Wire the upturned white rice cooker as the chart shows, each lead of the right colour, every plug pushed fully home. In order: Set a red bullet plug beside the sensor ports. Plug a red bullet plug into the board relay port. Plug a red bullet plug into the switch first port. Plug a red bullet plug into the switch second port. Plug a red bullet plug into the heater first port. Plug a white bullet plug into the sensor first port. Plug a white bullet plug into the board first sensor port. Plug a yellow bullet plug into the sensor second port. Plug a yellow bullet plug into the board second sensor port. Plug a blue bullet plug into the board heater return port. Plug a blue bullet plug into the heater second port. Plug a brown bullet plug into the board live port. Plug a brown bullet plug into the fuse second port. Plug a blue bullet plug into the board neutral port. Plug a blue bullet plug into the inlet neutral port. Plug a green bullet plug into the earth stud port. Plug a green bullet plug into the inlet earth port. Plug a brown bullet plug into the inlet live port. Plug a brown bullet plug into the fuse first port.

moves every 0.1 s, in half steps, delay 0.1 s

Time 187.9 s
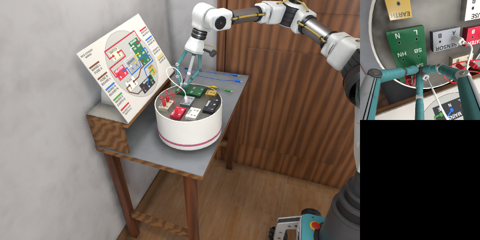C538 R496651510467593484418463456010t500490699i510506700m489505700e609593542

R501506496
R501508496i491496497m512498496
hold
Ri490496497m512498496
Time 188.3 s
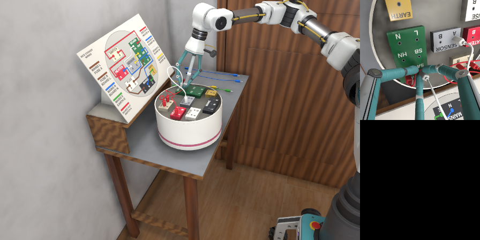C538 R497651510467593484418463456009t500490699i510506700m489505700e609593542

hold
Rm513498496
Ri489496496
hold
R501504498
R498504499m514498497
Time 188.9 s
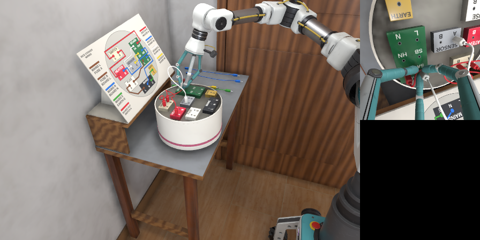C538 R497652510467593484418463456009t500490699i510506700m490505699e609593542

R496504499
R496504499i488496496m514499497
R496504499
R497504497
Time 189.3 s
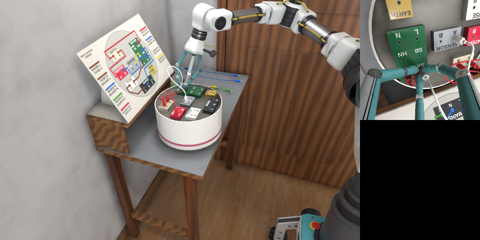C538 R496652510467593483418463456009t500490699i511505700m491505700e609593542

R497504497i487497496m514499496
Ri486497496
hold
hold
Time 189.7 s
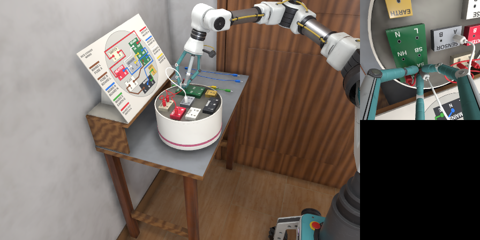C538 R496652510467593483418463456009t500490699i510504700m491506700e608594541

R501496496t500495500i490500496m510500496
R503492497t500489500i495503496m505503496
R503490497t500490500i496504496m504504496
R503488497t500496500i497504497m503504497
R501478496t500501500i498503499m502502498
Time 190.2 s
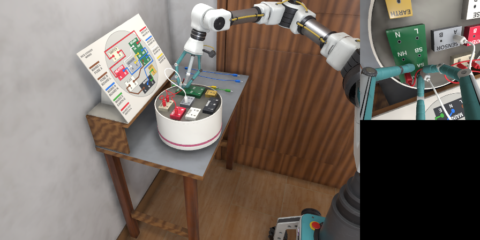C538 R496652510467593483418463456018t500480699i511507698m490509698e608593541

R499472496501500496500i499502500m502501499
R497462495506500489500i500501501m501500500e470474482
R496458494508500484500i501501501m500499500e457462471
R490464492511500480500i502500501m499499501e443462462
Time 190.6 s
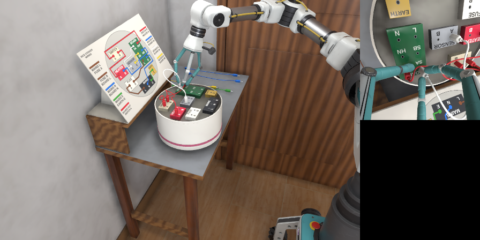C538 R496648510469594484418465455021t500481699i511510698m489511697e607592540

R486474491510500478500i504500501m495499502
R489486490i504499501
Rm497500501
hold
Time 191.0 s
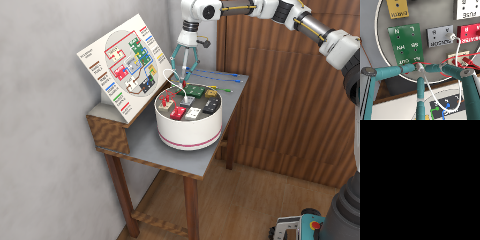C538 R495644509480597489414477454024t500481699i515510699m485510699e598586534

Rm499500500
hold
hold
R501502498503500499500t500505500i497498500m504497500
R501506498
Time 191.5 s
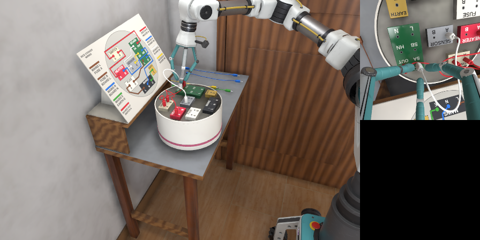C538 R494644509481598489414478454025t500481699i516509699m484510699e597585534

Rt500505500i496498500
Rt500505500i496498500m504498500
R501498496500498500500t500505500m504498500
R501498496t500505500i497498500m504498500
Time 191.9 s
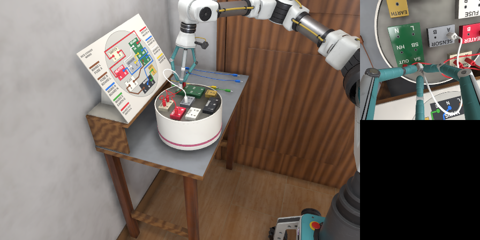C538 R494645509481598490414479454013t500488699i511507699m489507699e597586533

Rt500505500i497498500m504498500
Rt500505500i497498500m504498500
Rt500505500i496498500m504498500
Rt500505500i496498500m504497500
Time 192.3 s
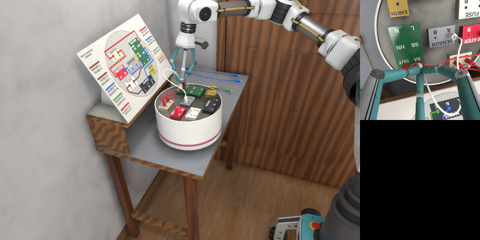C538 R494645509482598490414479453002t500494700i508504699m493504699e597586533

Rt500506500i496497500m505497500
R501502498i495497499m506496499
R501508496i494496499m507496499
R501516496t500503499m503498499
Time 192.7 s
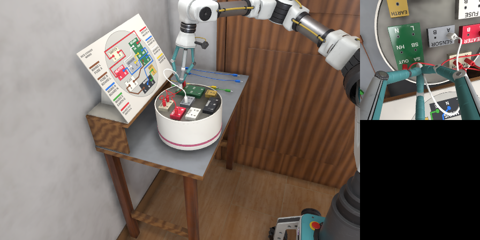C538 R494645509481598490414479453000t500498701i507504701m494504701e597586533

R501520496t500509496i491495496m510494495
R501524496t500511496i489494495m513492494
R501526496
R501526496
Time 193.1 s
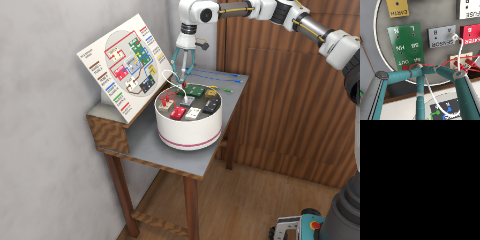C538 R494646509481598490415478453000t500500700i506504700m494504700e597587534

R501526498
R501526498t500508497
R501520498t500503498i492495497m509493496
R499514497t500499499i495496498m506495498
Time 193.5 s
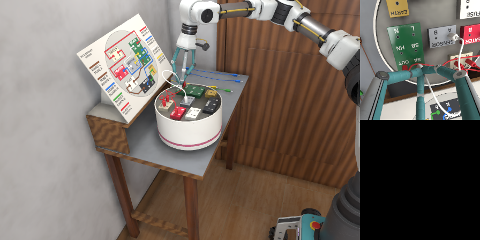C538 R494646509480597490415477453000t500500700i507505700m494505700e597587534

R501510498t500490500i502501499m498500499
R501504498t500484501i507504500m491504500
R501498496t500485501i510507500m488507500
R501486496t500491500i510507500m489507500
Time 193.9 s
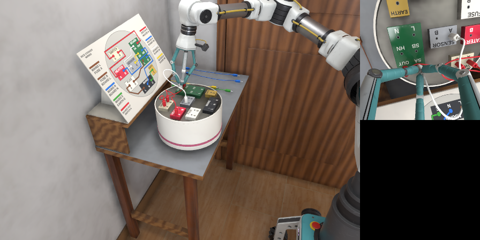C538 R494647509481598490414478453009t500490699i510505699m491505699e597587534

Ri504503500m496503500
Rt500498500i499500500m501500500
hold
Rm502499500
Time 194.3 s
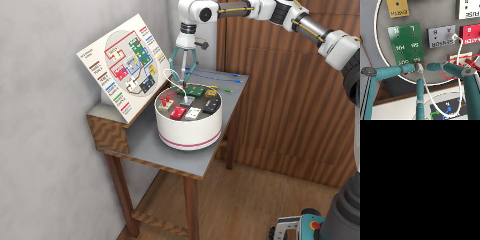C538 R494645509481598490414479453028t500481700i518511699m482511700e597587534

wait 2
R501492498t500494500i505503500m495503500
R501488498502502501500t500489500i510505500m490505500
R497484501507504498500t500485500i514508500m486508500
R494484506514510496500t500484500i515508500m485508500
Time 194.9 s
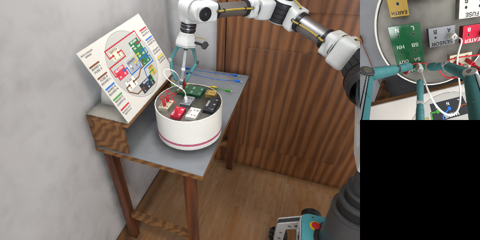C538 R494645509481598490414479453037t500474700i521513699m479513700e597586534

R488484511525516496500t500484500i515509500m485509500
R485486514533522496500t500488500i511506500m489506500e465472467
R485492514539524496500e460470461
R483502513539524496500
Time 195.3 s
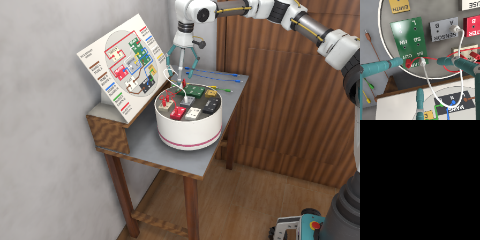C538 R493643512483599499411484457076t500456700i538522699m462522700e593583530

R487518513533518496500
R491532508522512499500
R498542506
R501542503
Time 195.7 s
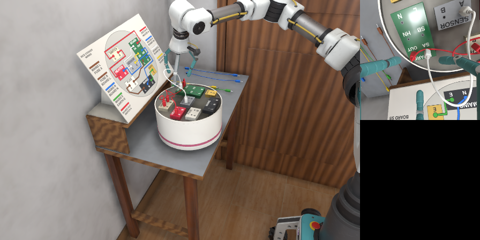C538 R490645516487597523406495466083t500452700i542524699m458524700e587580525

R502534501
R503528499
R506516496
R511508493
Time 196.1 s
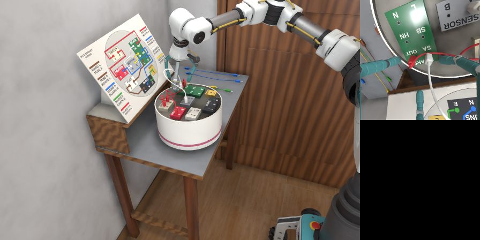C538 R490651517487596524406496467083t500452700i542524699m458524700e587583526

R516500491
R522498486
R524498485e510498508
R526498486e514496509
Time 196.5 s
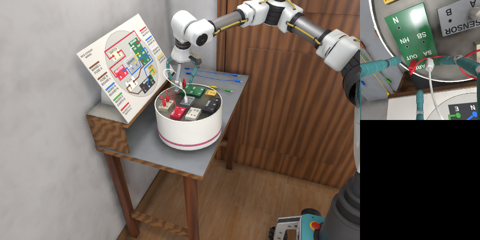C538 R492652516487596524406495467084t500452700i542524699m458524700e588584527

R526498486e510498508
R523496487e508500507
R518492489e507498504
R511484493
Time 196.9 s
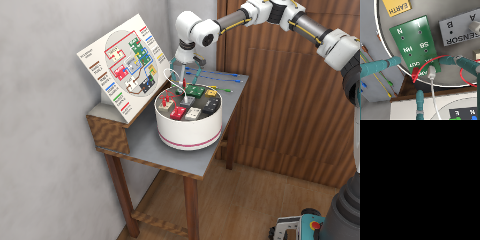C538 R496652514487596524406495467084t500452700i542524699m458524700e591583529

R505474497
R500468500498500499500t500503500i498498500m503499500
R499460502489494501500t500508500i493496500m507496500
R499454504480488502500t500512500i490494500m510494500
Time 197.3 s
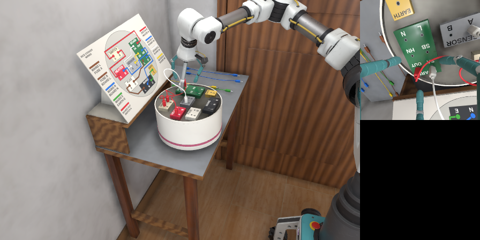C538 R497649513487596524406495467083t500452700i542524699m459524700e592581529

R499456504472482503500t500512500i490494500m510494500
R497468501466480506500t500512500i490494500m511494500
R494484492465478505500t500513500i490494500m511494500
R492494487466480506500t500513500i490494500m511494500
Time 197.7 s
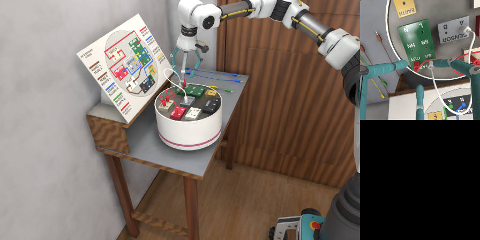C538 R496643513484598509409489461053t500468700i529517699m471516700e595582531

R491504482473484506500t500506500i490495500m505497500
R492512485482490502500t500504500i496498500m505497500
R498510489491494501500t500502499m502499499
Rt500508498i494496498m508495498
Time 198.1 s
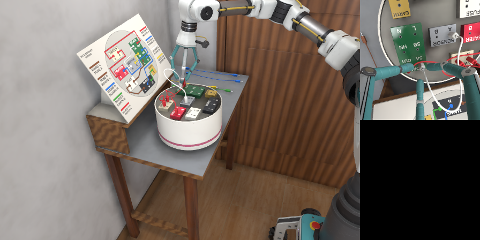C538 R495644510481598491413480454029t500480700i518511699m481511700e597586534

R502500494t500501500i498499500m501499500
Rt500498501
hold
hold
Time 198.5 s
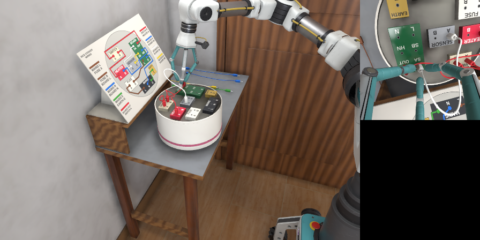C538 R495645509481598490414479454023t500482699i516509699m485509699e597586534

R501500498t500503500i498499500m502499500
R499502497499500502500t500506500i496497500m504498500
Rm504498500e500500500
Rt500506500i496498500m504498500
R501496496t500505500i496498500m504498500
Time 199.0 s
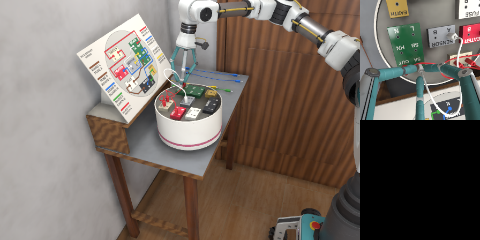C538 R494646509481598489414478454016t500487700i513507699m487507699e597587534

Rt500506500i496498500m504498500
Rt500506500i496498500m504498500
Rt500505500i496498500m504498500
Rt500506500i496498500m504497500
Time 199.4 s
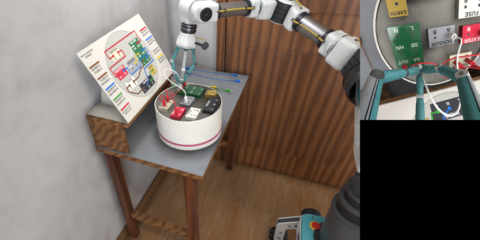C538 R494645509481598489414478454004t500494700i508505699m492505699e597586534

Rt500501500i496497500m504497500
R501500496t500500499i495497499m505497499
R501502496i494496499m502499499
R501508496t500510496i490494495m510494495
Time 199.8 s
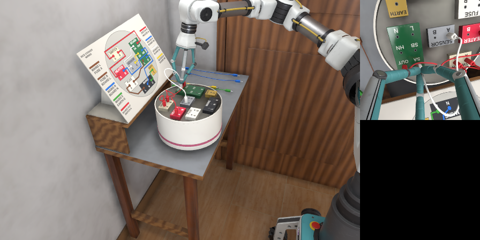C538 R494645509481598489414478454000t500495701i506504700m493504700e597586534

R501514496t500511497i490494495m511494495
R501520496
R501524496
R501526498
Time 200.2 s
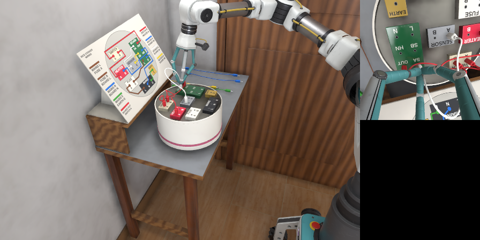C538 R494646509480597489414477454000t500498699i505504700m494504699e597586534

R499528497
hold
Rt500506498i490492496
R499520497t500501499i493494497m507495497
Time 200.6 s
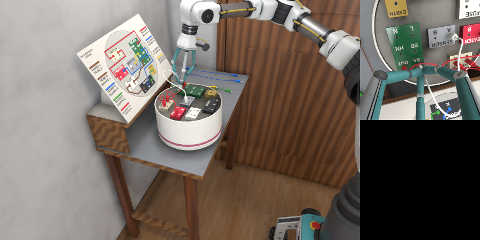C538 R494646509479597489414477454000t500500698i506506700m494505699e597587534

R499512497t500496501i497498499m503498499
R499508497t500486502i505502500m495502501
R501502498t500480502i510506500m490506501
R501496496t500477503i508505500m489508501
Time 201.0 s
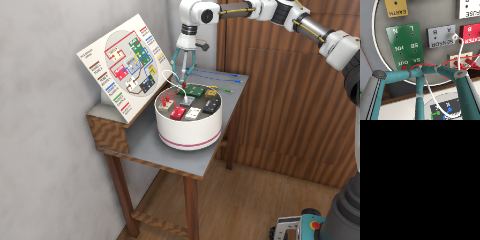C538 R494647509480597489414477454000t500499697i509504700m492503699e597587534

R503486497t500488501m494504500
R506480496m499501500
hold
hold
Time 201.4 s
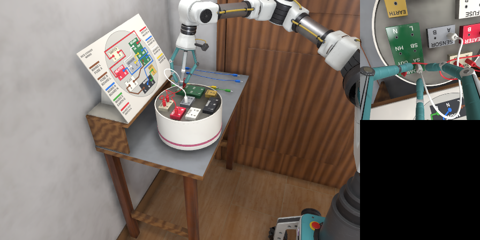C538 R494646509481598489414478454028t500478700i516509700m482510700e597587534

Rt500502500
Rt500503500
Rt500503500
Rt500502500
hold
Rt500503500i497498500m503498500
R500496500t500505500i495497500m505497500
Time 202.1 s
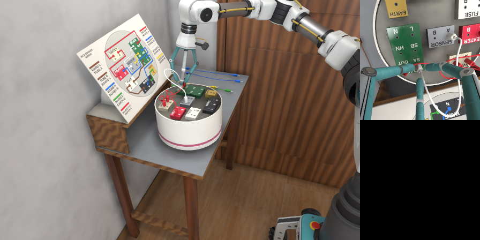C538 R494646509481598489414478454025t500481699i516509700m483510700e597587534

R500496500501500498500t500505500
R500496500t500505500i495497500m505497500
Rt500505500i495497500m505497500
Rt500505500i495497500m505497500
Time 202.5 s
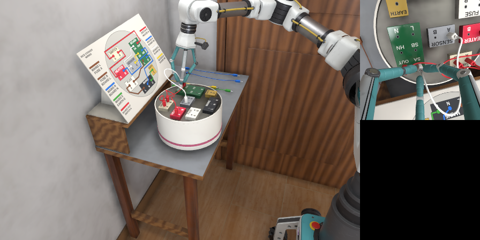C538 R494645509481598489414478454015t500486699i512507700m488507700e597586534

Rt500505500i495497500m505497500
Rt500505500i495497500m505497500
Rt500505500i494497500m505497500
R501502498t500505500i493497499m506497499
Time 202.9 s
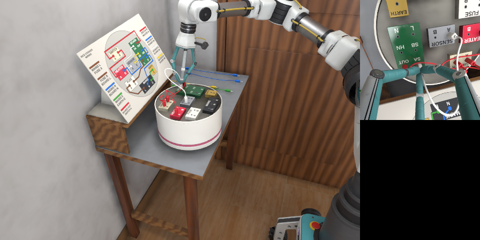C538 R494645509481598489414479454001t500494700i507503700m493503700e597586534

R501504498t500506500i492496499m507496499
R501512496t500503499i494497498m505498498
R501516496t500510496i486492494m514492494
R501522496i485491493
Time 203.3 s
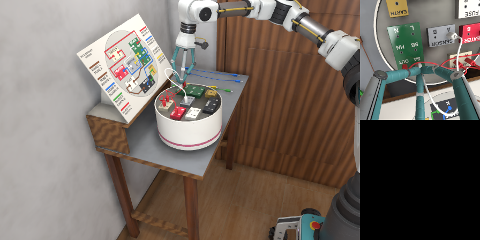C538 R494645509481598490414478454000t500496700i505503702m494504701e597586534

R501526498
R501526498
R501522498
hold
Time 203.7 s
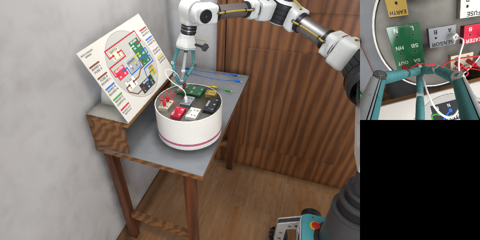C538 R494647509481598489414478454000t500496700i505503701m494504701e597587534

R501520498
hold
R501520498
hold
Rt500509497
R501516498t500507497i488493495m512493496
R501510498t500504498i492495496m509495497e498500499
R501504498t500496499i501500498m500500498e497494497
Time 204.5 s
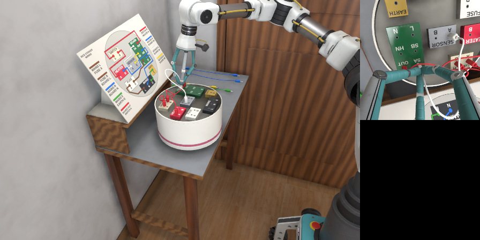C538 R494647509480597489414478454000t500497700i505503701m494504700e597588534

R500500500t500489500i508504499m493504499
R501494498t500482501i513508499m488507500
R503486499t500487500i513508499m488507500
R503482497t500493500i505503500m495503500
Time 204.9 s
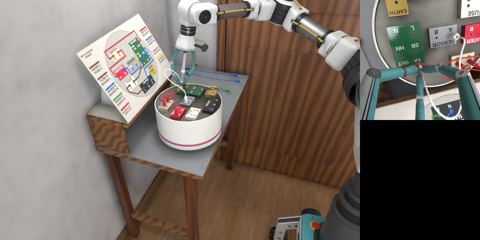C538 R494648509482598489414479454016t500485699i512507699m488507699e597587534

hold
Ri498499501m502499501
Rm501499500
Rt500500501
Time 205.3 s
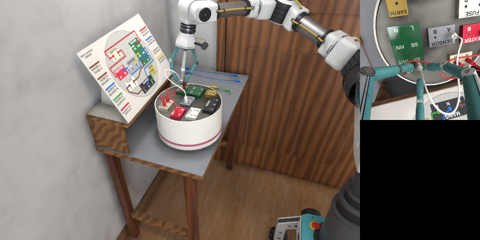C538 R494646509481598489414479454027t500479699i517510700m483510700e597586533

hold
R503490499t500501500
R504466499
R506434502500498500500
R510392508503492503500
R517366518506484506500t500501500e511452487
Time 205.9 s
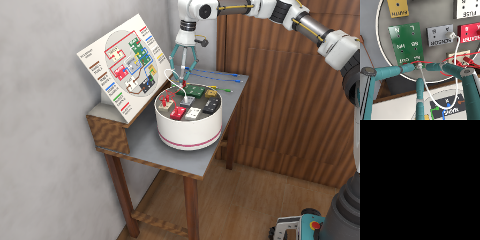C538 R494641510481598489414479454026t500480700i517510700m483509699e597584533

R533374547513470513500
R548400577520458517500
R564446604526446522500
R574482620532436523500e609536560
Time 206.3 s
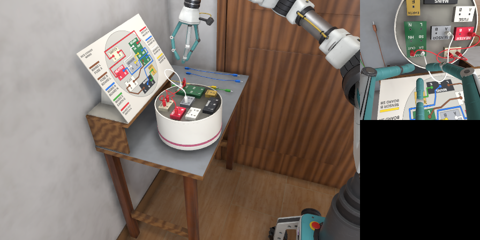C538 R498622517477597492423477441026t500481700i517510700m483510699e602578533

R575514629538430525500e618552563
R562534630542426525500e614562555
R529558628549422525500e591566543
R493578622556420523500
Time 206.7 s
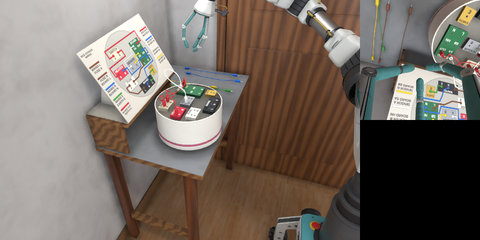C538 R508621538464593500454483413026t500481700i517510700m483509699e620585543

R462590614563418521500
R447596609567420520500
R441596607570422519500
R440598609572426518500
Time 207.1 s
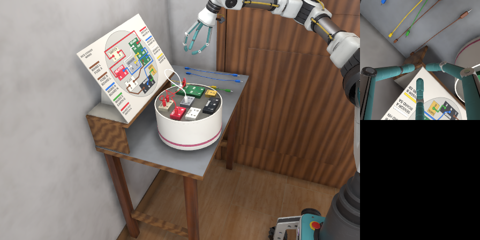C538 R503634559451587510499511401026t500481700i517510700m483509699e629595547

R441602611573430514500
R441606611574434512500t500496500i502501500m497502500e491546503
R440604610575440510500t500491500i507504500m492505500
R438600608571444507500t500489500i509505500m491505500
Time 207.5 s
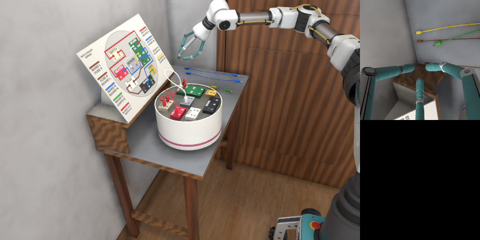C538 R492650578438576520535549420027t500480700i517510700m483510699e629604549

R441600607568452506500t500493500
R445602600561460506500
R451606576551468505500
R458602549541476503500
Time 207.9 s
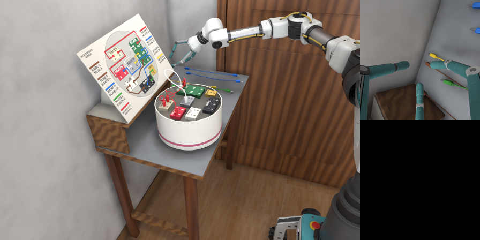C538 R482667596429565527552574458048t500470700i526515700m474515699e622611548

R466588526527486503500
R477568513
R486540504
hold
